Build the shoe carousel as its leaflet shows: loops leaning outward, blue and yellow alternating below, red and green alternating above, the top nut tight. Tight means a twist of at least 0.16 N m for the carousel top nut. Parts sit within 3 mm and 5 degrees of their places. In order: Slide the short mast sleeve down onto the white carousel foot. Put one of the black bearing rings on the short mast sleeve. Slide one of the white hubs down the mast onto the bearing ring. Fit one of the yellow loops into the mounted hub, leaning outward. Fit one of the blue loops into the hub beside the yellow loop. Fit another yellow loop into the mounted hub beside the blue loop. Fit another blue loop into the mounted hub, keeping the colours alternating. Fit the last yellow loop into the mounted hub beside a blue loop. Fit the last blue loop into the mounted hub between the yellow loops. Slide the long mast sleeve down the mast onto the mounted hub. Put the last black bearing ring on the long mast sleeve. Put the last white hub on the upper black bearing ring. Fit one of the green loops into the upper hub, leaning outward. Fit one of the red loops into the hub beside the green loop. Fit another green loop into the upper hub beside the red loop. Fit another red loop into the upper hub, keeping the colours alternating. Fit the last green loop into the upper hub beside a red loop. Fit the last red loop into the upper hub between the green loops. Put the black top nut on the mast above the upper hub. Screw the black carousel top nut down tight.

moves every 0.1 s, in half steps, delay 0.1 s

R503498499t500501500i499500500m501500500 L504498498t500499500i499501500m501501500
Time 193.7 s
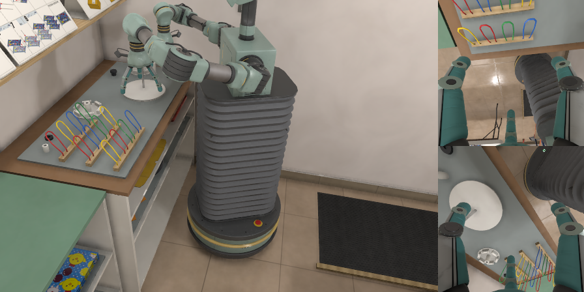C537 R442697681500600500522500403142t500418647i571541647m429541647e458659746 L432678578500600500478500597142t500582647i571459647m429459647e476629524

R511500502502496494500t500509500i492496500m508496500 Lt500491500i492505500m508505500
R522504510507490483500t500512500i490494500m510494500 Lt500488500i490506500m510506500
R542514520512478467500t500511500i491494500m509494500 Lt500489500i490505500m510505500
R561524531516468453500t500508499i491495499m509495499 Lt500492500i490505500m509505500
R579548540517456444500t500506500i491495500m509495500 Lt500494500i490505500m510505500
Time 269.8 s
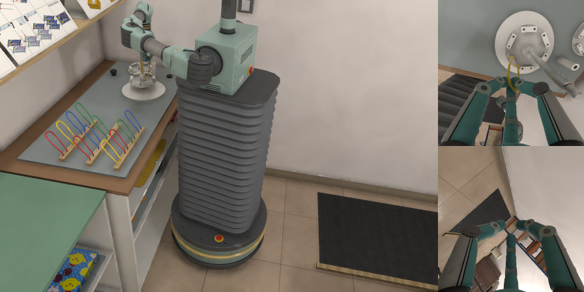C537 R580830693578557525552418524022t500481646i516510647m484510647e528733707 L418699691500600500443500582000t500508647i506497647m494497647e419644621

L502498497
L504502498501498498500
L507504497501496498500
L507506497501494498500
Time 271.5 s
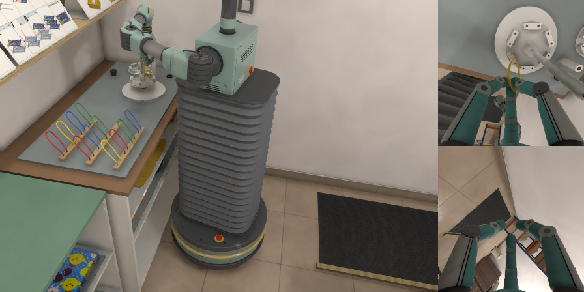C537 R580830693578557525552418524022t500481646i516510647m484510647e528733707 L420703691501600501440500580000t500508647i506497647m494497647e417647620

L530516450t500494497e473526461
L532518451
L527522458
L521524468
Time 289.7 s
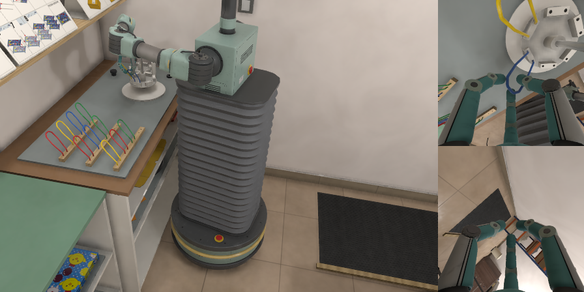C537 R580830693578557525552418524022t500481646i516510647m484510647e529733707 L398710676499600500538500593023t500520646i517490647m483490646e409645606

L478434442499512509500
L461452410498526513500
L447472384496540517500
L436492365493550517500
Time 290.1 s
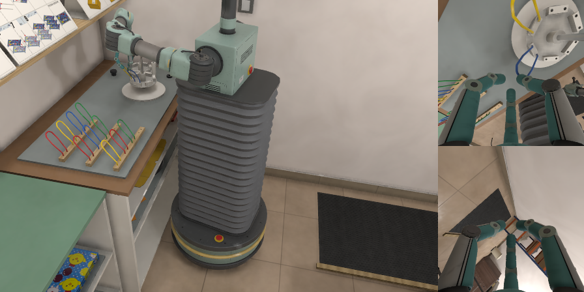C537 R580830693578557525552418524022t500481646i516510647m484510647e529733707 L394702668494600500545502589023t500520646i517490647m483490646e405639595

L431502354492558516500
L428506350490560515500
L428506348490562515500
L428508348490560512500
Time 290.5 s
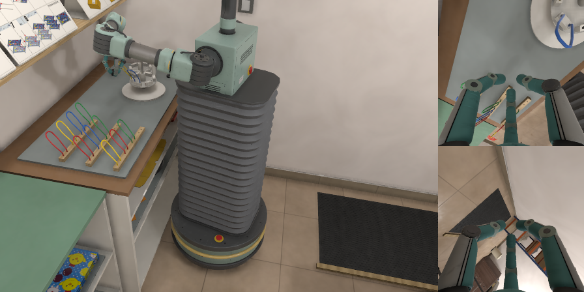C537 R580830693578557525552418524022t500481646i516510647m484510647e529733707 L383702646485599499568511572023t500520646i517490647m483490646e401635574

L428506348488560511500
L428508348487560508500e505504372
L425508348487560506500
L425510348488560504500
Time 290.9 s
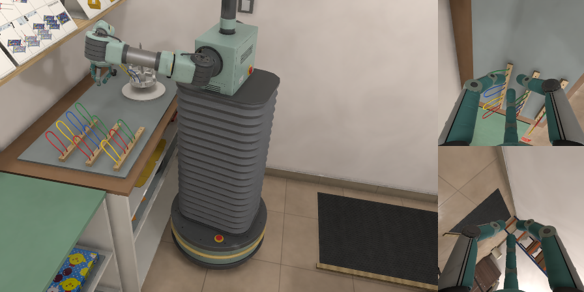C537 R580830693578557525552418524022t500481646i516510647m484510647e529733707 L373703626480598499585518550023t500520646i517490647m483490646e401634559

L424510350490560505500
L424514350490558505500
L423518351491558506500
L421522355492556505500
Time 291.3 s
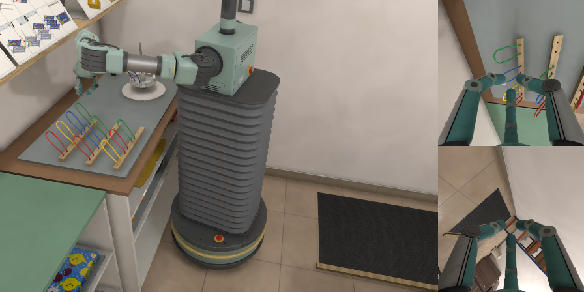C537 R580830693578557525552418524022t500481646i516510647m484510647e529733707 L359705601477597501596523516023t500520646i517490647m483490646e405637536

L422526363494552506500
L431530383494544506500
L443532408495536504500
L459538442
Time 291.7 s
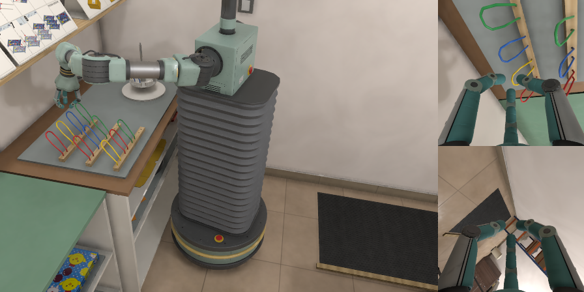C537 R580830693578557525552418524022t500481646i516510647m484510647e529733707 L348709582476597504597525492023t500520646i517490647m483490646e408640527

L472542470
L485534490499506502500
hold
hold
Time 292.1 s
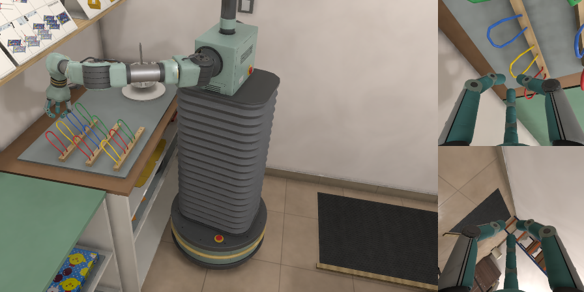C537 R580830693578557525552418524022t500481646i516510647m484510647e529733707 L342716575475597505595525482023t500520646i517490647m483490646e408644526

hold
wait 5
L503496502
L505496503
hold
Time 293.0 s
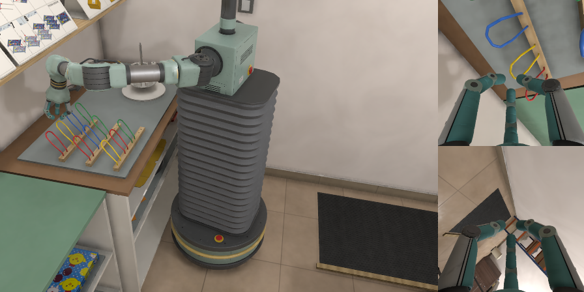C537 R580830693578557525552418524022t500481646i516510647m484510647e529733707 L342717575475597505595526481023t500520646i517490647m483490646e408644526

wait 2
L502498501
hold
L500500500
L496514499500498500500
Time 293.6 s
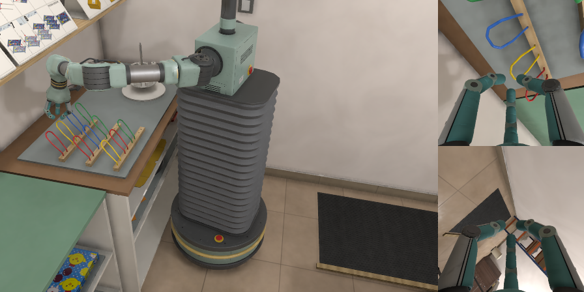C537 R580830693578557525552418524022t500481646i516510647m484510647e529733707 L342717576475597505595526481023t500520646i517490647m483490646e408644526

L491530499
L488542500
L488546500
L493532500
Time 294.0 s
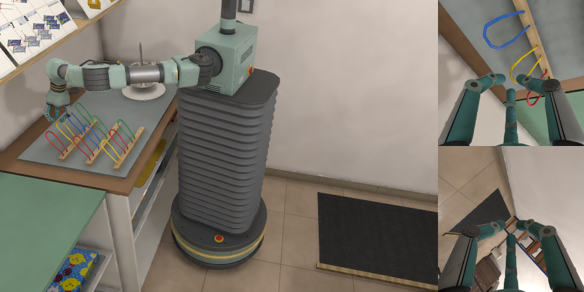C537 R580830693578557525552418524022t500481646i516510647m484510647e529733707 L340721575475597505595525482023t500520646i517490647m483490646e407646528

hold
hold
hold
hold
L502500501t500496500i496502500m504502500
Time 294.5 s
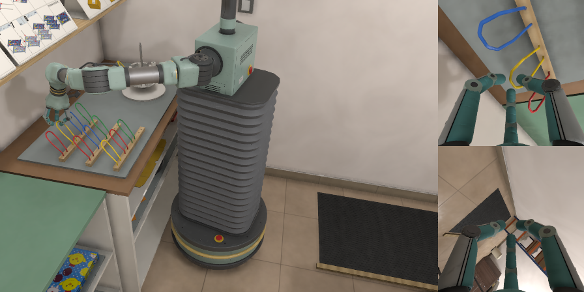C537 R580830693578557525552418524022t500481646i516510647m484510647e529733707 L339725575475597505595526482023t500520646i517490647m483490646e406649529

hold
L500500500t500496500i495502500m504502500
Lt500496501i495503500m504503500
L503500499t500496500i495503500m504503500
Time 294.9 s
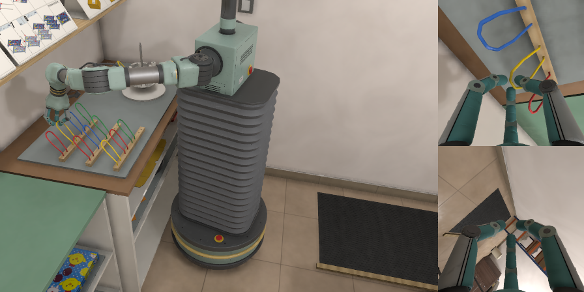C537 R580830693578557525552418524022t500481646i516510647m484510647e529733707 L339725576475597505595526482015t500515646i513492647m487492647e406649529

L502500501t500495500i495503500m504503500
Lt500495500i495503500m505503500
Lt500495500i495503500m505502500
L506480499t500501500i495503500m505503500
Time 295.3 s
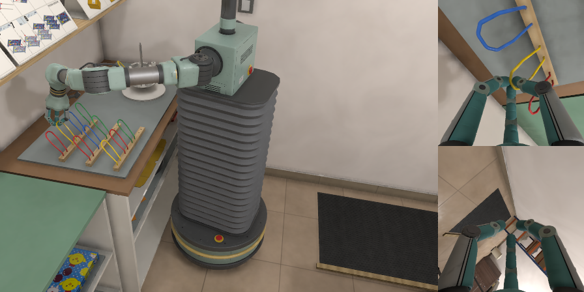C537 R580830693578557525552418524022t500481646i516510647m484510647e529733707 L339726576475597505595526482002t500510647i507496647m492496647e406649529

L511462498t500497498i497502498m503502498
L535440494t500494497i493504495m507504495
L558426495500496500500t500493497
L574404508501490498500i493504496m507503496
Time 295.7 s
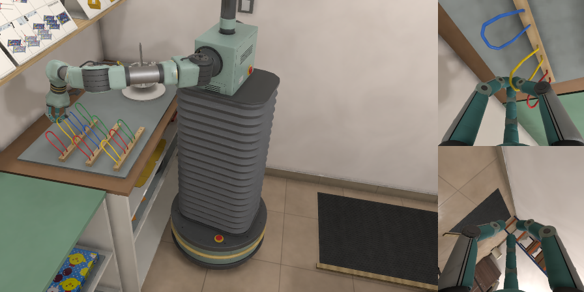C537 R580830693578557525552418524022t500481646i516510647m484510647e529733707 L341721575475597505595526482000t500509646i506497647m493497646e407647527

L578384527503480495500t500495498i493504496
L576372552507468493500
L574372573509456489500
L575388597513438487500
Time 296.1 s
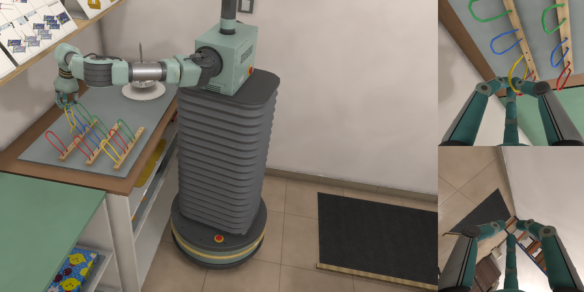C537 R580830693578557525552418524022t500481646i516510647m484510647e529733707 L353704579476597505597524493000t500508646i506497647m494497646e411639522

L579408616516422487500
L583432633518406488500
L584448641518396488500
L587460645518392488500
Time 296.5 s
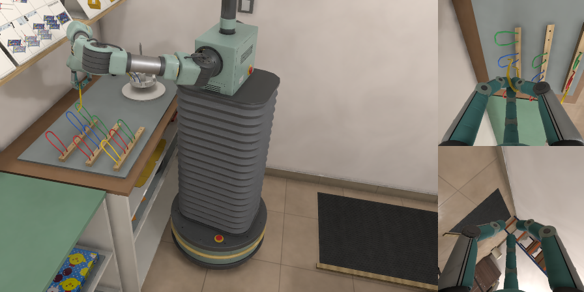C537 R580830693578557525552418524022t500481646i516510647m484510647e529733707 L364690597481598504593517534000t500508646i506497647m494497646e409630530

L589466645518392488500
L592468644517394489500
L597470640515398488500
L604472637512404489500
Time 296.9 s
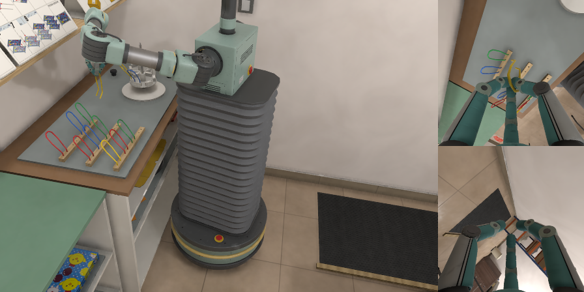C537 R580830693578557525552418524022t500481646i516510647m484510647e529733707 L378685619485599503560507580000t500508646i506497647m494497646e404627547

L608472635512408489500
L611472630509414489500
L612474628508418491500
L615476628507420490500
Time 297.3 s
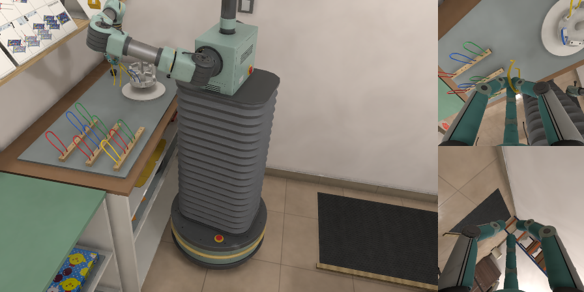C537 R580830693578557525552418524022t500481646i516510647m484510647e529733707 L394681640489599502517500599000t500508646i506497647m494497646e403626566

L614482629507422490500
L604494633505422489500
L594512638504424491500
L576534640502426489500
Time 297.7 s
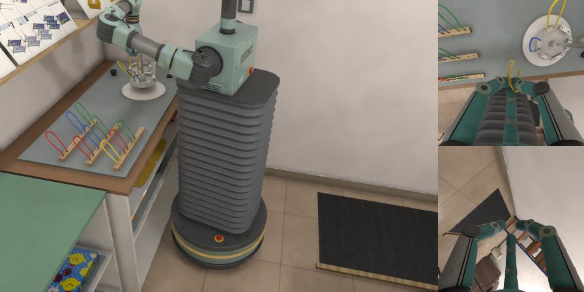C537 R580830693578557525552418524022t500481646i516510647m484510647e529733707 L411679660494600501475498597000t500508646i506497647m494497646e406625587

L560554642501432491500
L543562631503440492500
L530566615502450494500
L512560587502464497500
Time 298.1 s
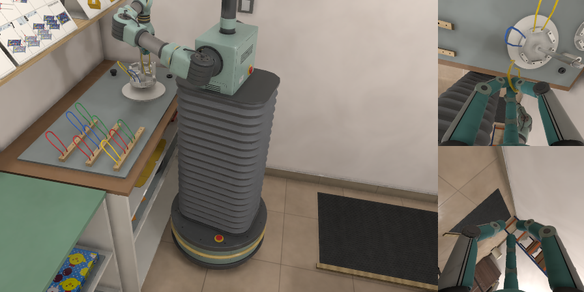C537 R580830693578557525552418524022t500481646i516510647m484510647e529733707 L420687681499600500443500582000t500508646i506497647m494497646e413632609

L498556561501478498500
L491550535
L492544516
hold
